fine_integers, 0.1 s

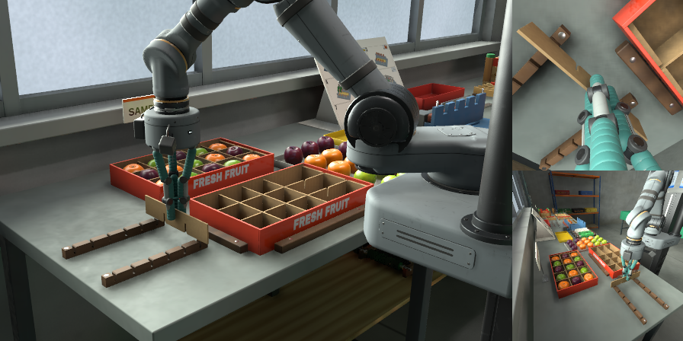R 499 280 53, -1 0 -100, -1 -100 0, 8. Base. Camera -339 911 497, 66 -67 -33, -71 -71 1
49860,27972,5319,31410,-216,-131,796,0,0,0

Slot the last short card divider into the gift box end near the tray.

49662,26721,9011,31410,-217,-126,533,0,-1,0
